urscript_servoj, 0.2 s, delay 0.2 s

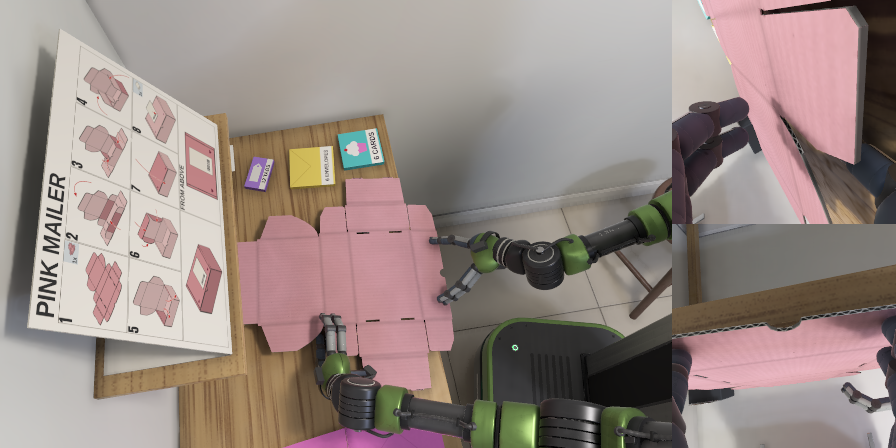R joints -23 -23 100 -62 -56 -27, 463 -166 829, 78 18 -60, -17 98 7, 126, tips 0 -76 146, 12 74 147, -12 74 147. L joints -6 30 45 23 -49 -91, 711 6 862, 31 -86 -40, 28 49 -82, 48, tips 0 33 146, 12 -32 147, -12 -32 147. Torso joints 699. Base. Camera 603 267 1966, 9 -42 -90, -99 -10 -5
servoj([-0.4082, -0.4051, 1.7527, -1.0846, -0.9831, -0.4726]) # right
rq_move(0) # right
set_thumb([0.000, -0.076, 0.146]) # right
set_index([0.012, 0.074, 0.147]) # right
set_middle([-0.012, 0.074, 0.147]) # right
servoj([-0.1061, 0.5248, 0.7879, 0.4049, -0.8544, -1.5916]) # left
rq_move(158) # left
set_thumb([0.000, 0.033, 0.146]) # left
set_index([0.012, -0.032, 0.147]) # left
set_middle([-0.012, -0.032, 0.147]) # left
set_torso([0.699])
set_base([0.000, 0.000, 0.0000])

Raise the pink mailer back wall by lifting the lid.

servoj([-0.4082, -0.4047, 1.7501, -1.0858, -0.9830, -0.4730]) # right
set_thumb([0.000, -0.075, 0.145]) # right
set_index([0.012, 0.073, 0.147]) # right
servoj([-0.1689, 0.5803, 0.6935, 0.3822, -0.7944, -1.5348]) # left
set_base([0.000, 0.000, -0.0007])
